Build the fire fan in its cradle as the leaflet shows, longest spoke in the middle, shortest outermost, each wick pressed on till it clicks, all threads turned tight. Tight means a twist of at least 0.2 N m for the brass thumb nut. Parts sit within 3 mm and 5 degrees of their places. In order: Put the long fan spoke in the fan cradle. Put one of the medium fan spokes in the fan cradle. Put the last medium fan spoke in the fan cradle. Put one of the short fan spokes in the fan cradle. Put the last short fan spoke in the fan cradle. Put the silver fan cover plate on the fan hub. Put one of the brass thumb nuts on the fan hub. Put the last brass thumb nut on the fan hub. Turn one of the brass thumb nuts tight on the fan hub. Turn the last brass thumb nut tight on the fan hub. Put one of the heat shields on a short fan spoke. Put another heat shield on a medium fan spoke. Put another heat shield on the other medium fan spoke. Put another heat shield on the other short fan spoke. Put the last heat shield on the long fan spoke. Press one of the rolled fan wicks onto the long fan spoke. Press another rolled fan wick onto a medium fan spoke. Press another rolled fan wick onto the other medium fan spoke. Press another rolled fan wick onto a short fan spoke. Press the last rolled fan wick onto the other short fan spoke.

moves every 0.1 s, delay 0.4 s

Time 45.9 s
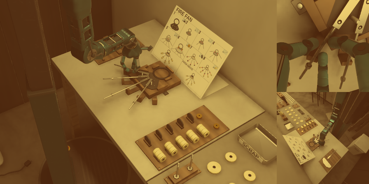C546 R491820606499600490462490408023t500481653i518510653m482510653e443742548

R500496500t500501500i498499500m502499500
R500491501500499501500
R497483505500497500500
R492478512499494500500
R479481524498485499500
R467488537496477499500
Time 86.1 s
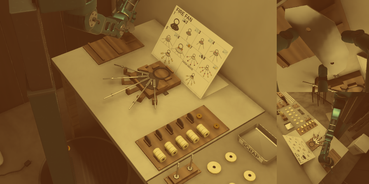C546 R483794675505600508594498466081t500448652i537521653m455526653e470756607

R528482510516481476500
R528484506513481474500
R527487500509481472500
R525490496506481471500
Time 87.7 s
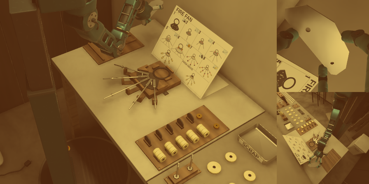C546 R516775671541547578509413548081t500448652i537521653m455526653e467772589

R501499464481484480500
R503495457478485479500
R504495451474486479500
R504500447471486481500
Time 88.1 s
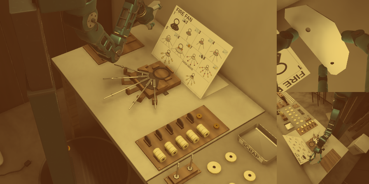C546 R516775662534550579477422559081t500448652i537521653m455526653e465775583

R502505444469487485500
R499510441468487489500
R494514441469487494500
R491518441470487498500
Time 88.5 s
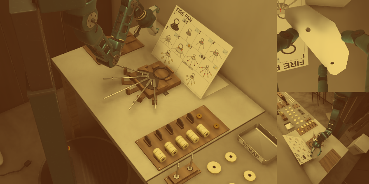C546 R517775640535568565442462572081t500448652i537521653m455526653e463778579

R488521443471487502500
R487523446473488505500
R489524452476488507500
R492526459479488508500
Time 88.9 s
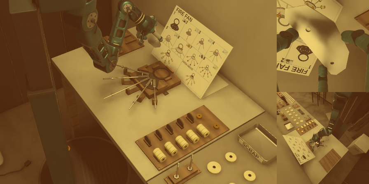C546 R516779619534585541427496569081t500448652i537521653m455526653e459781571

R495529470484490509500
R497533481489493509500
R500536491494497510500
R501536497497499510500
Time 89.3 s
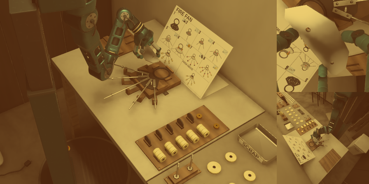C546 R510791595521597511415513550081t500448652i537521653m455526653e454784562

R501532500498500509500
R500525501499500506500
R500514500500500503500
hold
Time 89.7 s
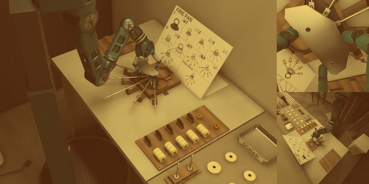C546 R509803589508600501410507544081t500448652i537521653m455526653e452785557

hold
hold
hold
R500501500500501501500
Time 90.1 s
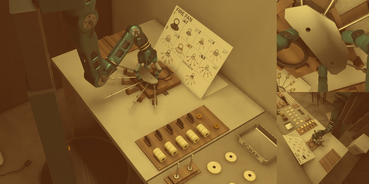C546 R509812589500600500410500544081t500448652i537521653m455526653e451785556

R500503499
R500504499
R500505499
R500505499
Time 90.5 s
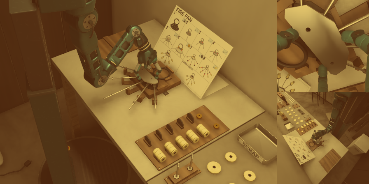C546 R509813589499600500410500544081t500448652i537521653m455526653e451785556

R500505499
R500505500
R500505500
R500504500
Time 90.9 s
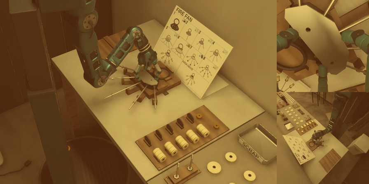C546 R509814589499600500410499544081t500448652i537521653m455526653e451785556

R500504500
hold
hold
Rt500500501m500500499
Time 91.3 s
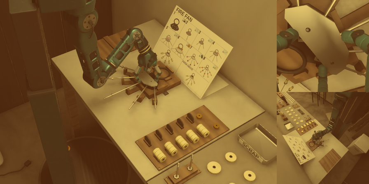C546 R509816589499600500410499544081t500448652i537521653m455526653e450785555

R500501500
R501502500i492495499
hold
Rt500503499m503499501
Rt500503498m504498501
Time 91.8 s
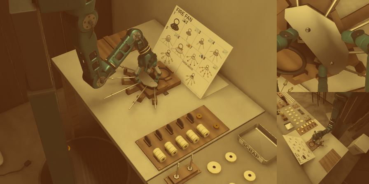C546 R509817589499600500410499544082t500447653i537521653m454526652e450785555

hold
Rt500501500i494496499m501500500
Rt500500501i498499500
R500501500t500499501i501500500m499501500
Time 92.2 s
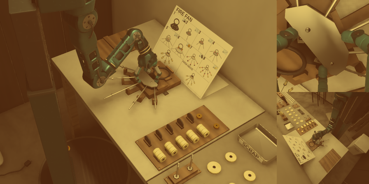C546 R509817589499600500410499544082t500448653i537521653m454527652e450785555

R500500500t500499500i501501500
R500497500t500498500i502501500m498501500
R500493500t500497500i502501500m497502499
R500488500t500494500i506503500m494503500
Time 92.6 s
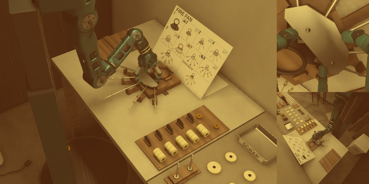C546 R510817589499600500410499544083t500447653i537522653m454527653e450785555

R500485500t500493500i513507500m493504500
R500484500t500496500i512507500m496502500
R500489500m499500500
hold
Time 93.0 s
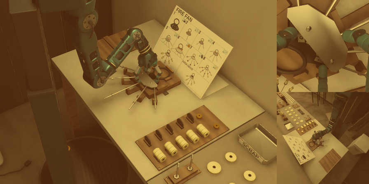C546 R510814589499600500410499544089t500444653i540523653m451528652e451785556

hold
hold
R509496493t500508500i496497500m505497500
R518492485t500513500i491495500m509495500
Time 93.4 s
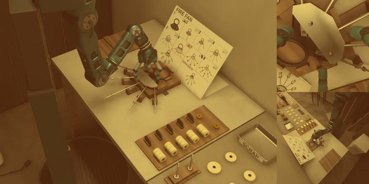C546 R509810589499600500410500544104t500439653i551529653m447530653e452785557

R530493474t500513500i490494500m510494500
R538497466t500507500i490494500m510494500
R544499461t500507500i490494500m510494500
R546499459t500511500i490494500m510494500
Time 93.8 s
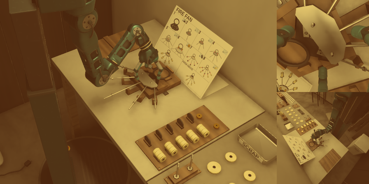C546 R514808585499600500410499544089t500449653i546527653m453527653e454785557

R548499458t500512500i489494500m511494500
R549500457t500512500i489494500m511494500
R549500457500499499500t500508500i493496500
R550500457t500506498i493496498m506496498
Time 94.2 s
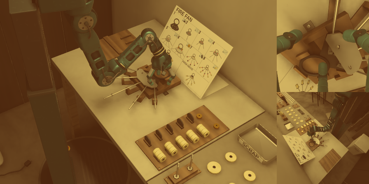C546 R530808571499600500410499544068t500457653i536521653m463521653e462783556

R550500457t500502500i498499500m502499500
R549500457t500503499i497498499m503498499
R548500458t500508498i490494497m510494497
R547501459t500500501i499500500m500500501
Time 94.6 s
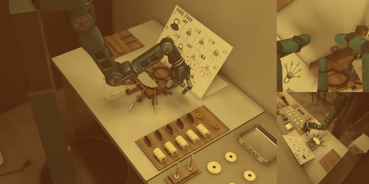C546 R552808551499600501410499544042t500470652i525515652m474515652e476779553

R545501461t500505499i493496498m506496498
R543502463t500498502i504502502m497502502
R540504466
R535507470
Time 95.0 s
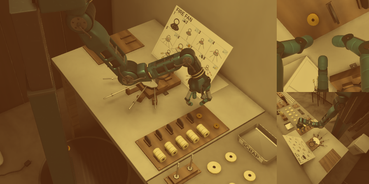C546 R572808533499600501410498544033t500474652i520512651m479512651e492771546

R524513480t500499500
R512517491
R504513499
hold
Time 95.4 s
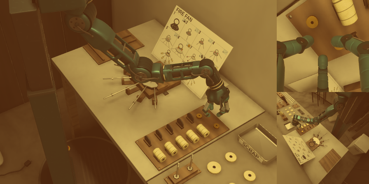C546 R587810519499600501410498544036t500473653i523513652m477513652e506758538

hold
R500501501500500499500
R500500500
R500500500
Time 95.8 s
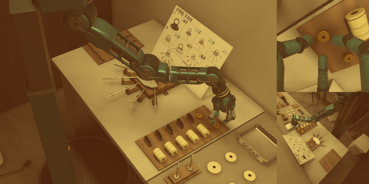C546 R589814518499600500410499544037t500473653i523513653m477513652e508755537

R500501500
R499510500
R499518499
R499521499499500500500
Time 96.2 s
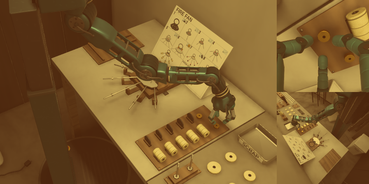C546 R589814518500600500410500544037t500473653i523513653m477513652e508755537

R500518500
R500515501
R500513500
R500508500
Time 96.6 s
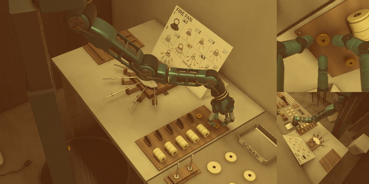C546 R589821518500600500410500544037t500473653i523513653m477513652e508755537

hold
hold
Rt500503500i497499500m502499500
Rt500505500i496497500m504497500
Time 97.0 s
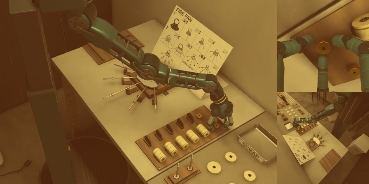C546 R589825518500600499410500544037t500473653i523513653m477513652e509754537

Rt500505500
Rt500505500i495497500m505497500
Rt500505500i495497500m505497500
Rt500505500i495497500
Rt500505500i500500499m501500500
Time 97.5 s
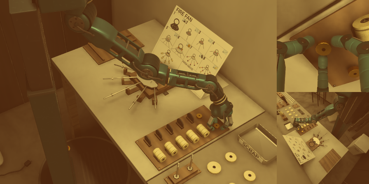C546 R589825518500600499410501544029t500477653i520511653m480512653e509754537

Rt500503499i495497498m504497498
Rt500505497i491495495m509495495
Rt500508495i487492493m513492493
Ri488493494
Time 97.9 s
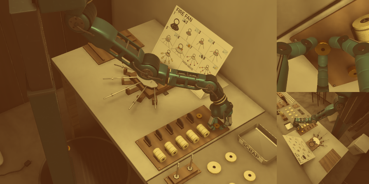C546 R589825518500600499410501544023t500482653i518510653m482510653e509754537

hold
Ri489494495
Rt500507497
hold
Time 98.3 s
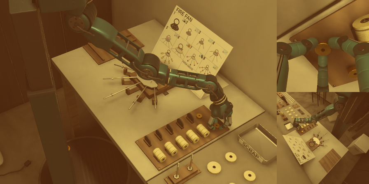C546 R589825518500600499410500544021t500482652i516509652m483510652e509754537

R500498500
R499487502
R495477507500499500500
R484477522500495500500
R471483537500491500500
R462491548500488500500
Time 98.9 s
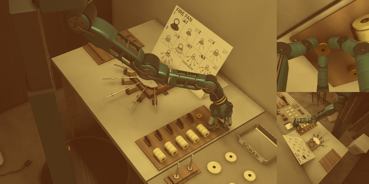C546 R588824518500600499410500544021t500482652i516509652m483510652e508755537

R458494551500487501500
R456497552500487501500
R455496550500487501500
R453497549501487501500
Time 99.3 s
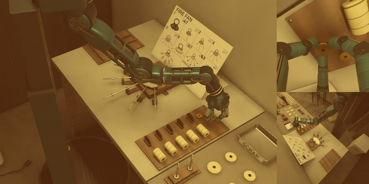C546 R579816531501600499406502534021t500482652i516509652m483510652e496768543

R452496549501487501500
R451497548500487501500
R451497546500487501500
R450497545501487501500i489495495
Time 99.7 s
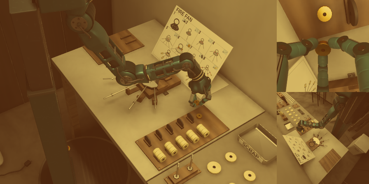C546 R560814552501600499401502516021t500482652i516509652m483510652e480778551

R448496544501487501500i488495495
R447496542500487501500i488495495
R446496541500487501500i488495495
R447496539501487501500i488495495
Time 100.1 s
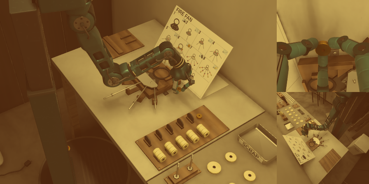C546 R540813571502600499400502497021t500482652i516509652m483510652e464783554

R450496537501488502500i488495495
R460497528501490502500i488495495
R472498519501493501500i488495495
R484498511500496501500i488495495
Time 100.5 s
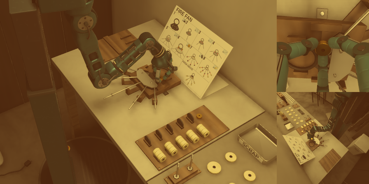C546 R518811588502600499402502479021t500482652i516509652m483510652e451785553

R491499507500498501500i488495495
Ri488495494
Ri488495494
R500500500i488495494
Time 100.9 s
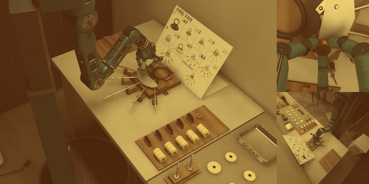C546 R506810596501600500405501469021t500482652i516509653m483510652e447786552

Ri488496495m513494494
Ri488496495m513494494
R500502499500499502500i488496495m513494494
R500504499499499503500i488496494m513494494
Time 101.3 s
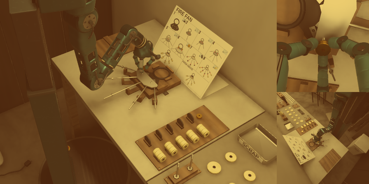C546 R505809597500600500405500468021t500482652i516509652m483510652e447786552

R501505499499499503500i488496494m513494494
R501505500i488496494m513494494
R500506500i488496495m513494494
R499506500i488496495m513494494
R500506499i488496495m513494494
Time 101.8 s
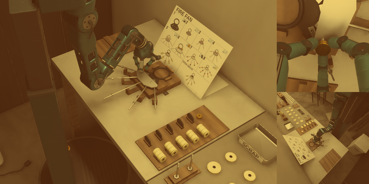C546 R505811597497600499406497467021t500482652i516509652m483510652e448786553

R500505500i488496495
R500504500i488496494
Ri488496494
Ri488496494m513493493
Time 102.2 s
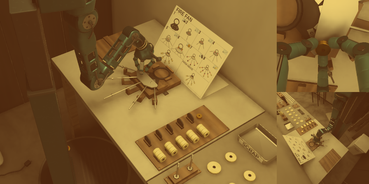C546 R505813597497600499406496467021t500482652i516509652m483510652e447786552

Ri488496495m513494494
R500500500500502499500i488496495m513494494
R499500500501507498500i488496495m513494494
R499500500501514497500i488496495m513494494
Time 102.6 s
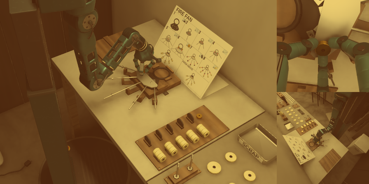C546 R505814597497600499406497467021t500482652i516509652m483510652e447786552

R499501501501525498500i488496495m512494494
R499501501500535499500i488497495m512494494
R500501501500545500500t500507497i488497495m513494494
R500502501500551500500i488496495m513494494
R500501501501547499500i487496495m513494494
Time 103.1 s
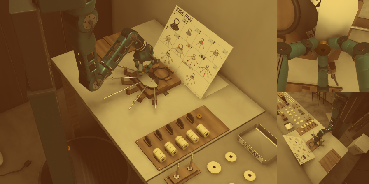C546 R505814597500600500402500480021t500482652i516509652m483510652e446786551

R500501501503537497500i487496495m513494494
R500501501502521498500i487496495m513494494
R500501501501508499500i487496495m513494494
Ri488496495m512494494
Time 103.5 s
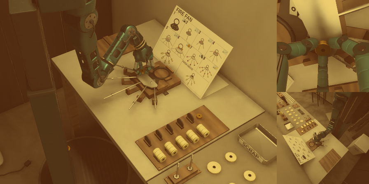C546 R504814597501600501413500549021t500482652i516509652m483510652e451785558

Ri488496495m512494494
R500500500500500500500i488497495m512494494
Ri488497495m513494494
Ri488497495m512494494
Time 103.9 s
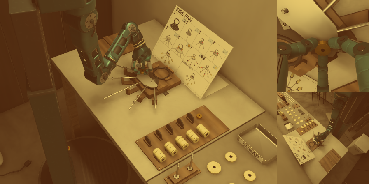C546 R504814597504600503424501565021t500482652i516509652m483510652e452785559

Ri488497495m512494494
R500500500i488497495m512494494
Ri488497495m512494494
Ri488497495m512494494
Ri488497495m512494494
Ri489497495m512494494
Rt500503499i495499498m506497498
R501501501t500499500i500500501m500500501
Ri501500500m499500500
Rt500498500i501501500m499501500
Rt500498500i501501499m498501499
Rt500497500i502501500m497502500
Rt500494500i506503500m495503500
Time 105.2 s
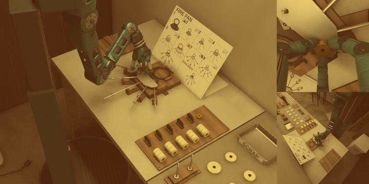C546 R504814597504600503424501565023t500481652i517510653m482510653e452785559

Ri506504500
Rt500496500i504502500
hold
R500499500
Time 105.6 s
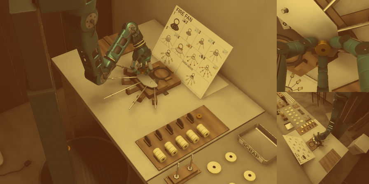C546 R505815597504600503424501565032t500476652i521512652m479512653e452785559

R500498500
R502492498503501497500
R504484494507502492500
R515483483507505492500
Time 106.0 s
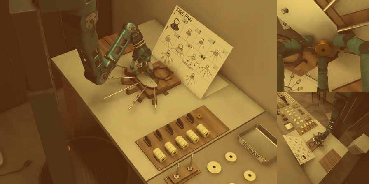C546 R505815597504600503424501565038t500473652i524514652m477513653e452785559

R530489470504510497500
R541496461501514502500
R545500458500515504500
R547500457499516504500
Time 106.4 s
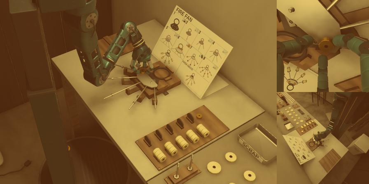C546 R509809593513599510427502569038t500473652i524514652m477513653e450785557

R547500456499516504500
R546500456498516503500
R546500456498516503500
R546500457498515503500
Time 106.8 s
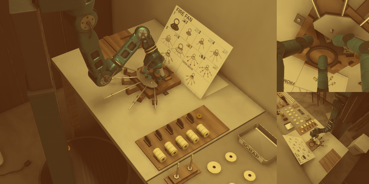C546 R525809578510599509441499581038t500473652i524514652m477513653e459784558

R546500457498515503500
R546500457498516503500
R546499457497516503500
R545500458497515503500
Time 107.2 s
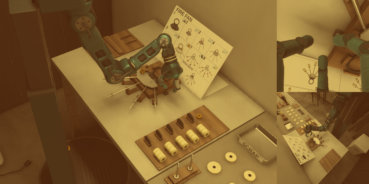C546 R543809559506600506461497592038t500473652i524514652m477513653e476779557

R543503460497515502500
R533508469498511501500
R518515483499506500500
R506515495
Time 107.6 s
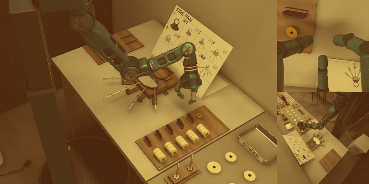C546 R562809541501600502482498598038t500473652i524514652m477513653e494769552

hold
R500501501
hold
hold
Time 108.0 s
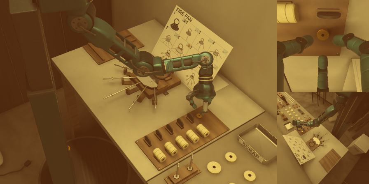C546 R571814533500600501493499600038t500473652i524514652m477513653e503761549

R500506500
R499515500499501501500
R499521500
R500520500
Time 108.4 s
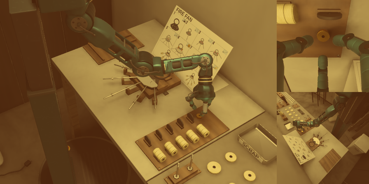C546 R571814533501600500493500600038t500473652i524514652m477513653e503761549

R500517500
R499514500
R499510500
hold
